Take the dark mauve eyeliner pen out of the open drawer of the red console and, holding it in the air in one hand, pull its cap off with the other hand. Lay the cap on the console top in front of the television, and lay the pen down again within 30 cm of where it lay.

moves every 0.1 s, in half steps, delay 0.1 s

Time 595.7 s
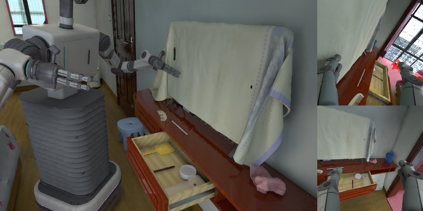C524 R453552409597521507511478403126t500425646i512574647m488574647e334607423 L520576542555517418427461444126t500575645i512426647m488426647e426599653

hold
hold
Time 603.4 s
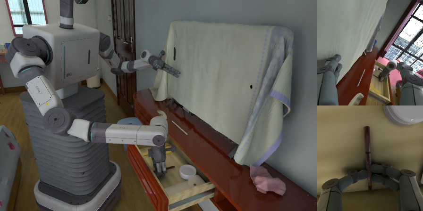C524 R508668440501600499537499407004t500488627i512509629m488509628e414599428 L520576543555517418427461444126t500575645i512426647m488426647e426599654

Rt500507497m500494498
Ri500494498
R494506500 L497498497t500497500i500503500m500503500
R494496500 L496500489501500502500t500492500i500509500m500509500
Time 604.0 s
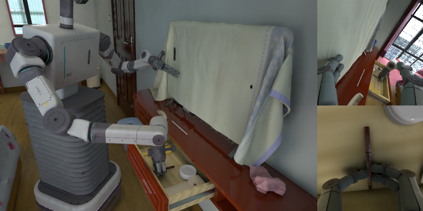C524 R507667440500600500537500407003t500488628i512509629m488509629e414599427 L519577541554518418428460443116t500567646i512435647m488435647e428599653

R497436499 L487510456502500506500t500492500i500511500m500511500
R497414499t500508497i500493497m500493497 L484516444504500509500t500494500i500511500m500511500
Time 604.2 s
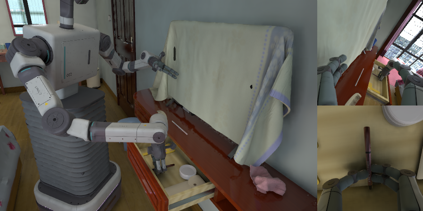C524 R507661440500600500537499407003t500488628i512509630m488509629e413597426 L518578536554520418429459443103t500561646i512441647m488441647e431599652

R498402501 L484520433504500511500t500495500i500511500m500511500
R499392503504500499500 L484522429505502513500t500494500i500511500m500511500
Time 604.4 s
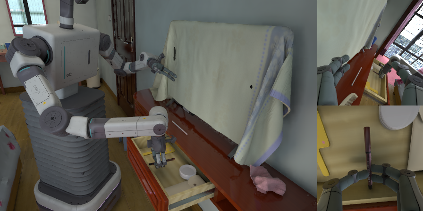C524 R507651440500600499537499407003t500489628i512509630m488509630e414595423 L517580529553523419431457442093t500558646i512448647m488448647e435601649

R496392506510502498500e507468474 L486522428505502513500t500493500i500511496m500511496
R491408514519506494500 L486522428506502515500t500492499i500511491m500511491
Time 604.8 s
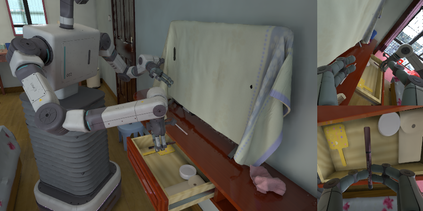C524 R506632443505599512534510406003t500489629i512509630m488509630e412592418 L515586514549531419435452442069t500549646i512463638m488463638e444609635

R488460529533508487500 L488522427507500517500t500491493i500511492m500511492
R488470529534508488500 L489522429507502519500t500491490i500510497m500510497
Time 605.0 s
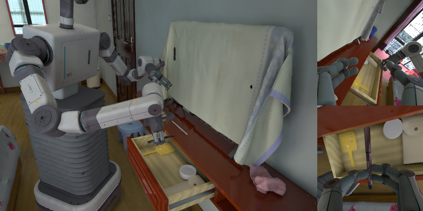C524 R505628446509597521532517407003t500489629i512509630m488509630e410593418 L514588508548534419437449441059t500544644i512468633m488468633e445611631

R488474529534508488500 L491524430506502519500t500489487i500509499m500509499
R488478529533508487500 L491524430506502519500t500489490
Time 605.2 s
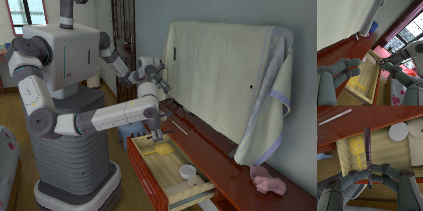C524 R504626449514594533531527409003t500489629i512509630m488509630e407595417 L513591500545539420440447440047t500538638i512474631m488474631e449613623

R488480529533508487500 L493520429507502519500t500491494i500504500m500504500e526512421
R488480529535508486500i500492496m500492496e467538520 L493520429507500519500t500494498
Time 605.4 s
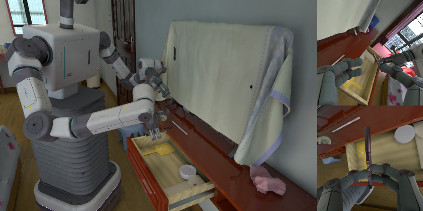C524 R503623453521586546529539413003t500489629i512509630m488509630e401600418 L512594491540546421444443439034t500529630i512478631m488478631e454615611

R488480529533508487500 L496522431506500521500t500495500
R487482531534508488500 L496524431507502523500t500494500
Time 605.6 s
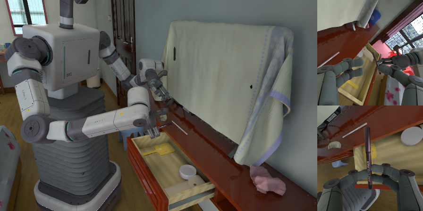C524 R502621456526579555529548417003t500489629i512509630m488509630e397604420 L512597483537550422449441438030t500526629i512479631m488479631e456615603

R488480529533508487500 L497520434506502521500t500496499i500501499m500501499
R490484523528508489500 L497518445506500519500t500494498i500504498m500504498
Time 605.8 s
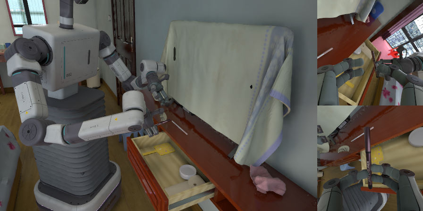C524 R501619459532570564529557423003t500489629i512509630m488509630e393608422 L511600476532555423453438437027t500523629i512480631m488480631e459615596

R491486521522506491500 L499514453504500516500t500501500i500501500m500501500
R492488518519504493500 L499510466504502511500t500498499i500503499m500503499
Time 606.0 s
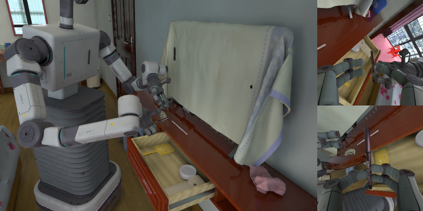C524 R500617462535564568529562427003t500489629i512509630m488509630e390610424 L511602471529558424457437435023t500521628i512482630m488482630e460614590

R495492515513502495500 L499506477503502507500t500500501i500498501m500498501
R497494508507502497500 L500500489501500504500
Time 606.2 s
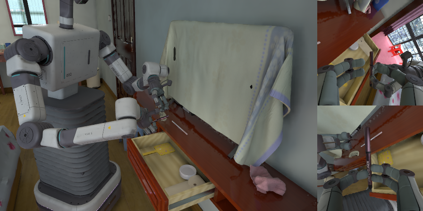C524 R500617463537560571529565430003t500489629i512509630m488509630e389611425 L511603468526560425458437435023t500521628i512482630m488482630e461613588

Li500498501m500498501
R498498501500500500500
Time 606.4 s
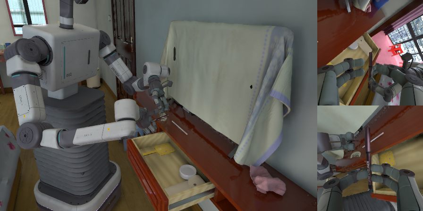C524 R500616463538558572529566431003t500489629i512509630m488509630e388612426 L511603467526561425459436435024t500521629i512480631m488480631e462613587

R499498503
L499498503
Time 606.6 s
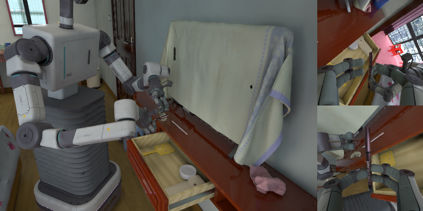C524 R500616463538558572529566431003t500489629i512509630m488509630e388612426 L511603467526561425459436435024t500521629i512480631m488480631e462613587

hold
R499498503 L498496505
R498498505
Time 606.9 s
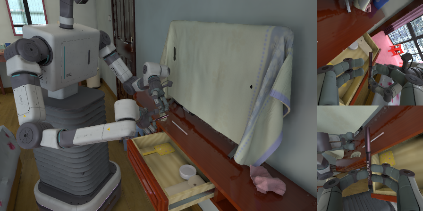C524 R500616463538558572529566431003t500489629i512509630m488509630e388612426 L511603467526561425459436435024t500521629i512480631m488480631e462613587

hold
hold
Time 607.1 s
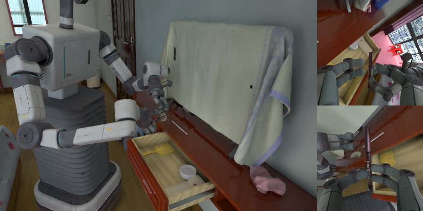C524 R500616464538558572529566431003t500489629i512509630m488509630e388612426 L511603468526561425459436435024t500521629i512480631m488480631e462613587

hold
Rt500512492i500488492m500489493 L503506490
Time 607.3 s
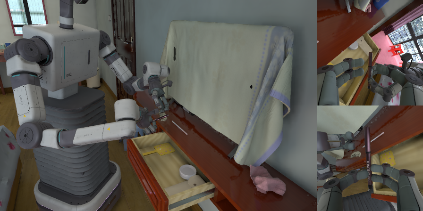C524 R500616464538558572529566431003t500489629i512509630m488509630e388612426 L511603468526561425459436435024t500521629i512480631m488480631e462613587

Rt500515490i500486491m500487491 L505516481498500501500e494502481
Rt500516490i500485491m500486491 L507520475e493502477
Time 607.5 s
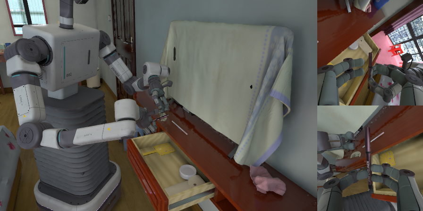C524 R500616464538558572529566431002t500489629i512508630m488508630e388612426 L512604467526561425459436435024t500521629i512480631m488480631e462613587

Ri500486491 L508520477e496500478
L505516481
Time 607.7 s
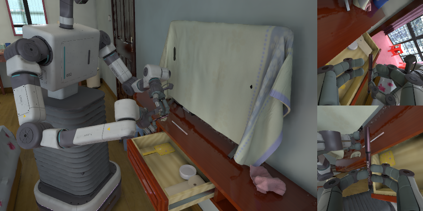C524 R500616464538558572529566431002t500489629i512508630m488508630e388612426 L513607463526560424459436435024t500521629i512480631m488480631e460613583

L504510488
L502504495
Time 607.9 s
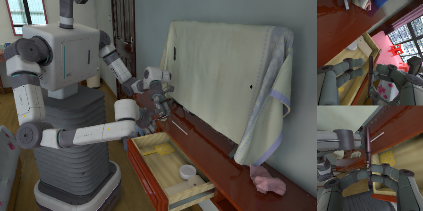C524 R500617464538558572529566431002t500489629i512508630m488508630e388612426 L514609461526560424459436435024t500521629i512480631m488480631e460613582

hold
hold
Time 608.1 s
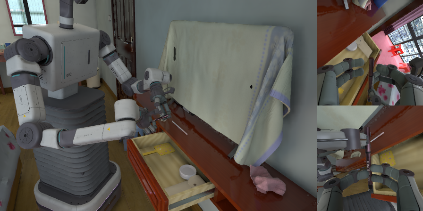C524 R500617464538558572529566431002t500489629i512508630m488508630e388612426 L514609461526560424459436435024t500521629i512480631m488480631e460613582

L496496501t500497500i500503500m500503500
Lt500494500i500505500m500505500
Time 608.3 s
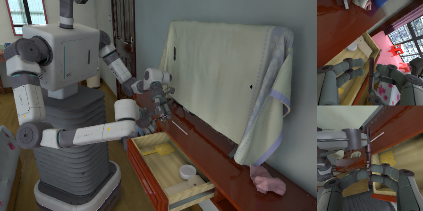C524 R500616464538558572529566431002t500489629i512508630m488508630e388612426 L514609461526560424459436435023t500521629i512480631m488480631e460613582

Lt500495500i500505500m500505500
Lt500496500i500505500m500505500
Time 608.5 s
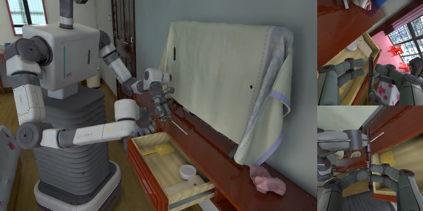C524 R500616464538558572529566431002t500489629i512508630m488508630e388612426 L514609461526560424459436435016t500517629i512484631m488484631e460613582

Lt500497500i500505500m500505500
Li500505500m500505500
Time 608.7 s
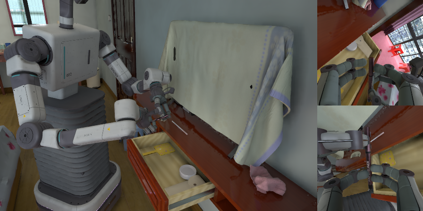C524 R500617464538558572529566431002t500489629i512508630m488508630e388612426 L514609461526560424459436435012t500515629i512487631m488487631e460613582

Lt500497500i500505500m500505500
Lt500496500i500505500m500505500
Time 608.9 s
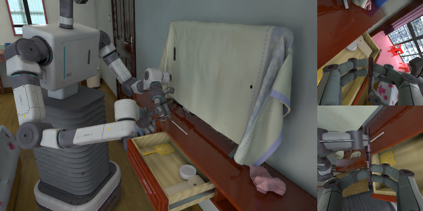C524 R500617464538558572529566431002t500489629i512508630m488508630e388612426 L514609461526560424459436435008t500514630i512489631m488489631e460613582

Lt500501500i500505500m500505500
Lt500498498i500503498m500503498
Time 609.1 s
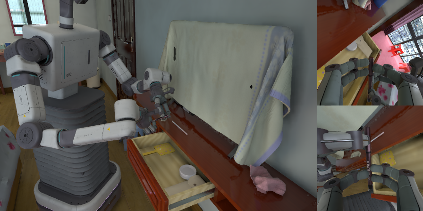C524 R500617464538558572529566431002t500489629i512508630m488508630e388612426 L514609461526560424459436435006t500514630i512491632m488491632e460613582

Lt500491494i500507495m500507495
R499496503 Lt500484489i500511492m500511492
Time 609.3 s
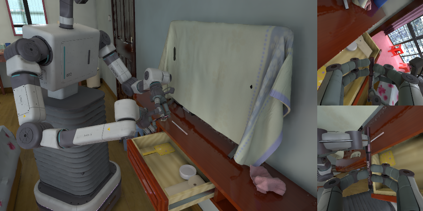C524 R500616464538558572529566431002t500489629i512508630m488508630e388612426 L514609461526560424459436435004t500513629i512492630m488492630e460613582

Lt500483489i500512492m500512492
Lt500483489i500513492m500513492
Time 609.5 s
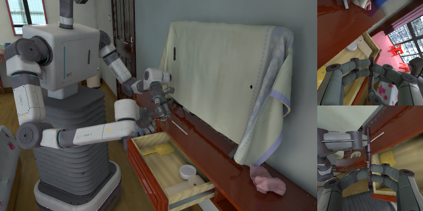C524 R500616464538558572529566431002t500489629i512508630m488508630e388612426 L514609461526560424459436435003t500512629i512492630m488492630e460613582

hold
hold
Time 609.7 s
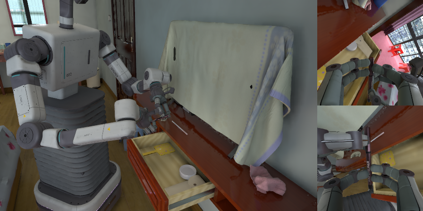C524 R500616464538558572529566431002t500489629i512508630m488508630e388612426 L514609461526560424459436435003t500512629i512492630m488492630e460613582

hold
R496498501 L501498502
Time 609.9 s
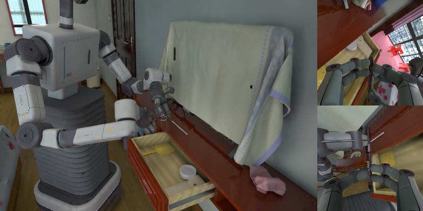C524 R500616464538558572529566431002t500489629i512508630m488508630e388612426 L514609461526560424459436435003t500512629i512492631m488492630e460613582

L503496501
R493500503 L504494500500500500500
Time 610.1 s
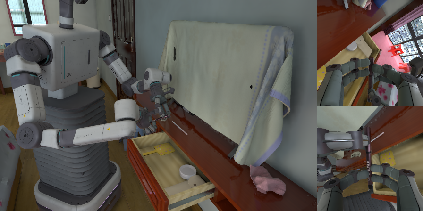C524 R500617464538558572529566431002t500489629i512508630m488508630e388612426 L514609461525560424460436435003t500512629i512492631m488492630e460613582

R490502502 L507492501
R484506502 L512490502
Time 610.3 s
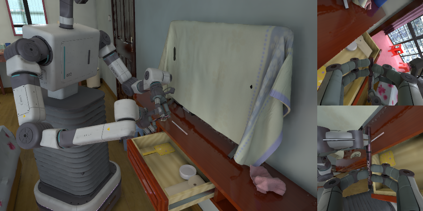C524 R500617464538558572529566431002t500489629i512508630m488508630e388612426 L514609461525561424460436435003t500512629i512492631m488492630e461613582

R478508504e487508505 L518486501
R470512506e479512506 L525482503
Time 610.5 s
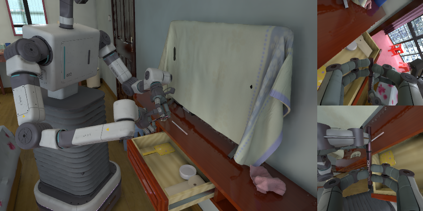C524 R498618464538558572529566431002t500489629i512508630m488508630e386613426 L516608461526560424460436435003t500512629i512492630m488492630e462612581

R474508504 L517486500
R480508504 L515488500
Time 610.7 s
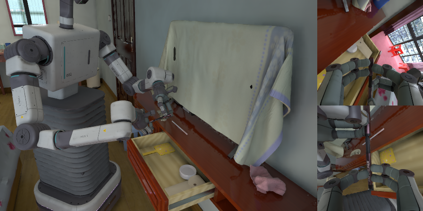C524 R495619464538558572529566431002t500489629i512508630m488508630e383614427 L518607460525560424460436435003t500512629i512492630m488492630e463611581

R484506504 L512490502
R491502504 L505494502
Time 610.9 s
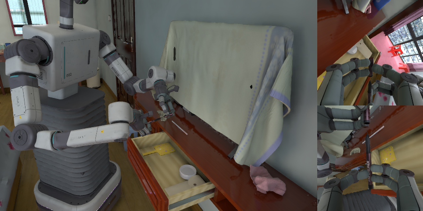C524 R493620464538558572529566431002t500489629i512508630m488508630e381615427 L519606460525560424460436435003t500512629i512492630m488492630e464611580

hold
hold
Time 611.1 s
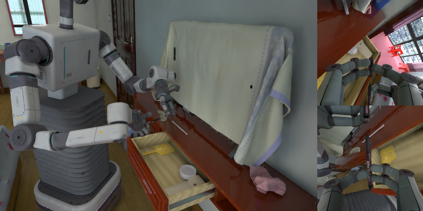C524 R493620464538558572529566431002t500489629i512508630m488508630e381615427 L519606460526560424460436435003t500512629i512492630m488492630e464611580

R498498501
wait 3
R498496501
hold
hold
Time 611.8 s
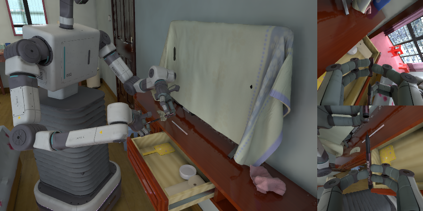C524 R493620464538558572529566431002t500489629i512508630m488508630e381615427 L519606460526560424460436435003t500512629i512492630m488492630e464611580

hold
L504500505506504500500
L507504508513508499500
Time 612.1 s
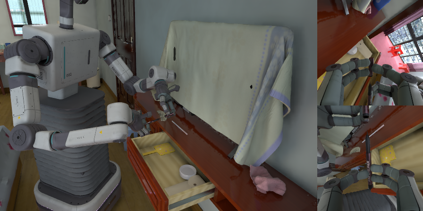C524 R493620464538558572529566431002t500489629i512508630m488508630e381615427 L519606460526560424460436435003t500512629i512492630m488492630e464611580

R500498500496500501500 L510506509516512498500
R502500495493498503500 L511512511523514497500
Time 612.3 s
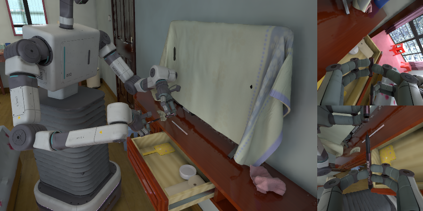C524 R493620464538558572529566431002t500489629i512508630m488508630e381614426 L520607461523565427457440433003t500512629i512492630m488492630e467608580

R506502489487496505500 L513514512526516496500
R511504485481496507500 L514516514529518497500
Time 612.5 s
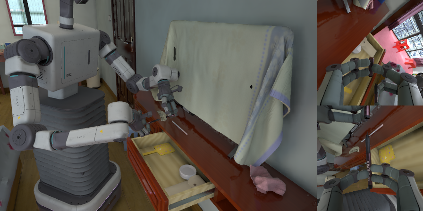C524 R493621463536561570529564429002t500489629i512508630m488508630e383613425 L522609462520571432452446430003t500512629i512492630m488492630e471604578

R513506480476494510500 L515516516531520496500
R516508476470492510500 L515514516531520496500
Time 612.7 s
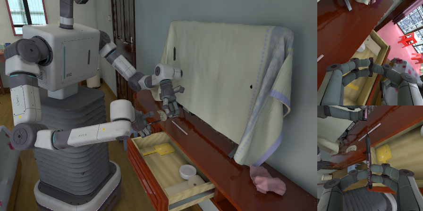C524 R494621462534566567529561426002t500489629i512508630m488508630e385612424 L523611463517576437448452429003t500512629i512492630m488492630e473603578

R517508474468492511500 L514516514531518496500e524462473
R519508473467492513500 L516516513531520496500e522462470
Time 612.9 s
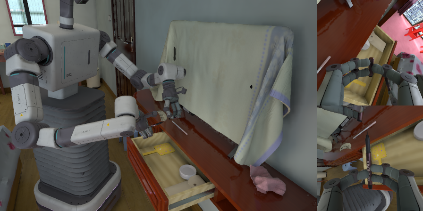C524 R497623458528576559529552419002t500489629i512508630m488508630e391606420 L525613465513584447441464428003t500512629i512492630m488492630e477596575

R519508471465492514500 L514516514531520496500e522460470
R517510474464492512500 L515516516530518494500
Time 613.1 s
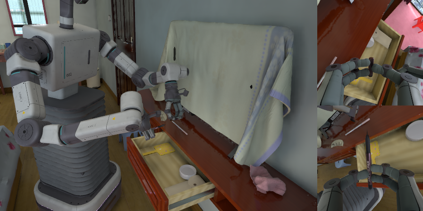C524 R499625455523584550529543415002t500489629i512508630m488508630e397603418 L527616467511589456435473429003t500512629i512492630m488492630e480592572

R519510473466492512500 L514516514530518494500
R517512474467492513500 L514518514529518497500
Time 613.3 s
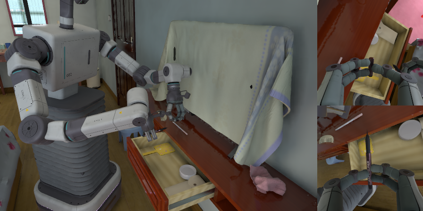C524 R500626451518590539530533411002t500489629i512508630m488508630e401599417 L529618468510593465430482431003t500512629i512492630m488492630e482588569

R519514473465492514500 L514520514529520497500
R519520473464490512500e549470510 L516524513531520496500
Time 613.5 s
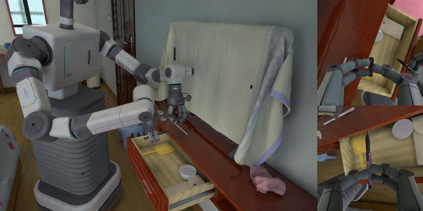C524 R502628448512595528531524408002t500489629i512508630m488508630e407595417 L530620470509596475425490434003t500512629i512492630m488492630e483584566

R517532474466490512500 L513528512530518494500
R516546474468492513500 L512534513530518494500e505456459
